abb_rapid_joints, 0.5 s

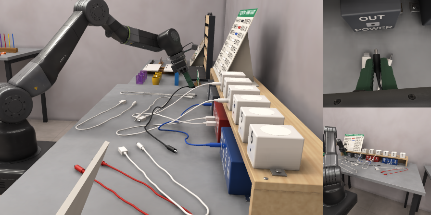R joints -48 55 49 -24 60 57, 654 456 62, 46 -1 -89, 0 -100 1, 11. Torso joints 299. Base. Camera 642 -938 362, -8 96 -28, 100 9 1
MoveAbsJ [-48.0,54.7,48.7,-23.7,60.0,56.9], vmax, fine, tool0;
g_MoveTo 11.0;
Set_torso [299.1];
Set_base [0.0,0.0,0.0];

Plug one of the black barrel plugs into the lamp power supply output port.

MoveAbsJ [-46.1,59.6,41.4,-22.7,60.9,53.9], vmax, fine, tool0;
g_MoveTo 7.9;
Set_base [-0.1,-0.1,0.0];
